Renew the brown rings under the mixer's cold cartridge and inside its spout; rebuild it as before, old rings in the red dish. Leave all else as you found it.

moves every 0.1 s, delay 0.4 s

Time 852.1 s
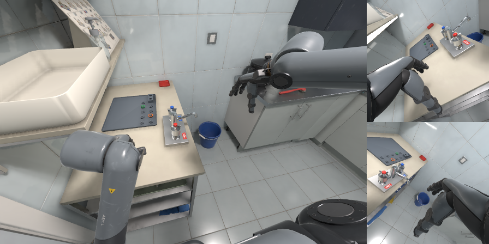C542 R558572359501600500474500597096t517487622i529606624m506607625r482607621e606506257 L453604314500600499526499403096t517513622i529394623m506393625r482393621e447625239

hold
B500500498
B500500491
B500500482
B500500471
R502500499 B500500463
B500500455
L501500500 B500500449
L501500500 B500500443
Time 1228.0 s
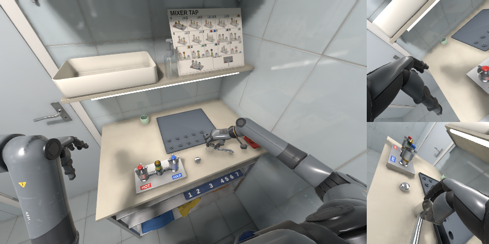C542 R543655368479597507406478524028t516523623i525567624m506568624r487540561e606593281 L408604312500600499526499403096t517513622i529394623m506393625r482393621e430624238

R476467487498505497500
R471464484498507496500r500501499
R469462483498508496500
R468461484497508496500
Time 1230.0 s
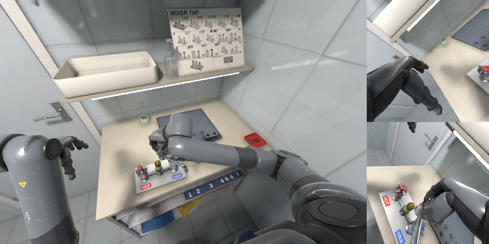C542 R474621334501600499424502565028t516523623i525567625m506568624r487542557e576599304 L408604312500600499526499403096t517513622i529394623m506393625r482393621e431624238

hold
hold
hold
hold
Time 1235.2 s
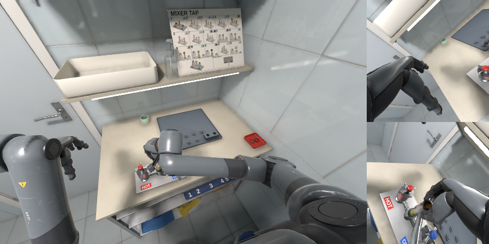C542 R470631333503600501425502566028t516523623i525567625m506568625r486543557e574602301 L408604312500600500526500403096t517513622i529394623m506393625r482393621e430624239

R503499497506500509500
R503498499503500510500e517503488
R500500500501500502500
R498501501500500493500
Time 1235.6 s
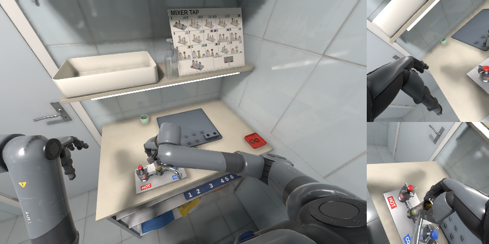C542 R471632333502600497424504565028t517523623i525567625m506568624r486543557e575602301 L409604312500600499526499403096t517513622i529394623m506393625r482393621e431624238

R497501501499500493500
R498501500
hold
hold
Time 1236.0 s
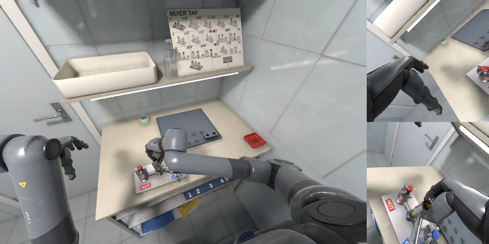C542 R470632333499600499424500565028t517523623i525567625m506568624r486543557e576603300 L408604312500600499526499403096t517513622i529394623m506393625r482393621e430624238

hold
R500500500
hold
R500500500
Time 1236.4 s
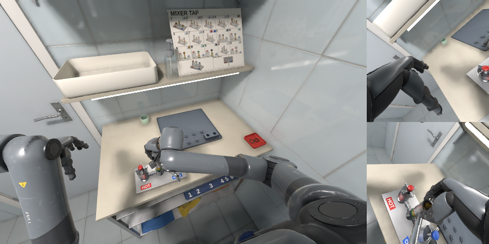C542 R470633333501600499424502565028t517523623i525567625m506568624r486543557e575602301 L408604312500600499526499403096t517513622i529394623m506393625r482393621e430624238

R500504500
R500508500
R500512499
R501515499
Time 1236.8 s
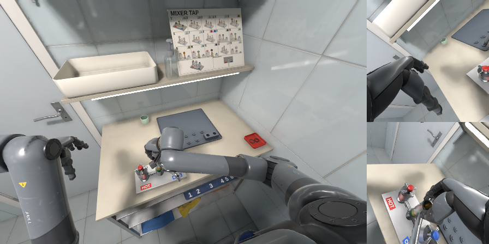C542 R470633333501600499424502565028t517523623i525567625m506568624r486543557e575602301 L408604312500600499526499403096t517513622i529394623m506393625r482393621e431624238

R503516500497500503500t505543481
R504517501496500505500
R502518500498500500500
R500519499501501494500
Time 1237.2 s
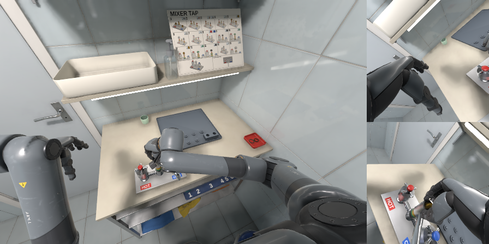C542 R470634334501600500424501565028t517523623i525567625m506568624r486543557e575603301 L408604313500600500526500403096t517513622i529394623m506393625r482393621e430624239

R499519498505501493500
R500519497506500495500
R502520499500500499500
R502520502493500500500
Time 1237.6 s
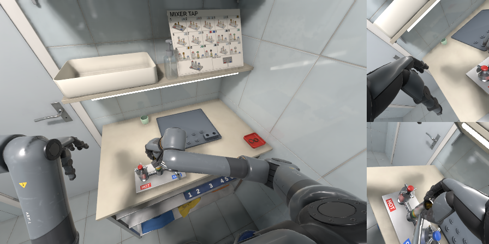C542 R470634334499600499425500566028t516524623i525567625m506569624r486543557e575603301 L408604313500600500526500403096t517513622i529394623m506393625r482393621e430624239

R502520504490500498500
R501521503491500496500
R502521501497500498500
R501503500505500504500
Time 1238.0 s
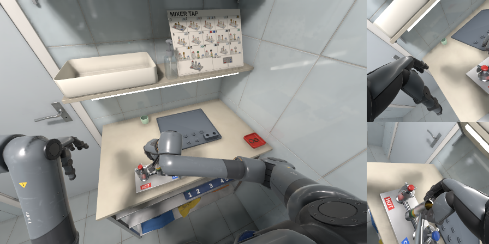C542 R469634334502600501425501566027t515524623i525567624m506569624r486543557e573603302 L408604313500600500526500403096t517513622i529394623m506393625r482393621e430624239

R503502498505500503500t506543481m500480492
R501502499
hold
hold
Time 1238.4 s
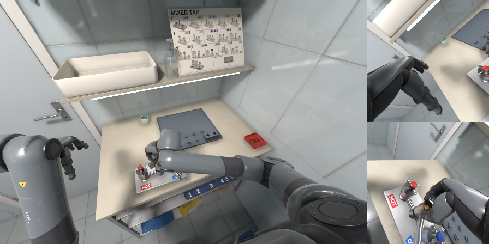C542 R470639333503600497425504566028t516523623i525566624m506568624r486543557e575604299 L408604312500600499526499403096t517513622i529394623m506393625r482393621e431624238

hold
hold
hold
R500502501
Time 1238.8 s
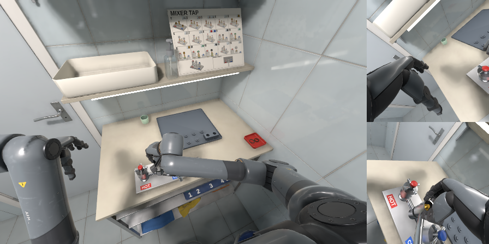C542 R470640332502600499424502565028t515523623i525566624m506568624r486543557e575604299 L408604312500600499526499403096t517513622i529394623m506393625r482393621e431624238

R500505500
R501506500
R501505501
hold
